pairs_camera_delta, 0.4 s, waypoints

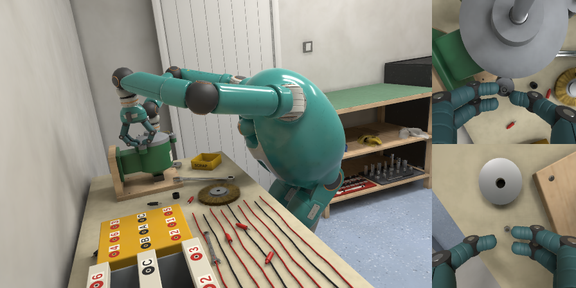R -249 81 1381, 12 95 30, -12 31 -94, 18, tips 0 -18 130, 12 17 130, -12 17 130. L -262 4 1100, 14 91 39, 98 -8 -17, 13, tips 0 16 130, 12 -14 131, -12 -14 131. Base. Camera 1282, -12 -95 -29

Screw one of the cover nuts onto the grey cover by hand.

R: position x=+0 y=+0 z=+0 grip=+1 thumb thumb_x=+0 thumb_y=+0 thumb_z=+0 index index_x=+0 index_y=+0 index_z=+0 middle middle_x=+0 middle_y=+0 middle_z=+0 | L: position x=+5 y=-3 z=+1 rotation rx=-6.8 ry=-45.3 rz=-20.0 grip=+1 thumb thumb_x=+0 thumb_y=+0 thumb_z=+0 index index_x=+0 index_y=+0 index_z=+0 middle middle_x=+0 middle_y=+0 middle_z=+0 | base forward=+0 left=+0 turn_left=+0.0
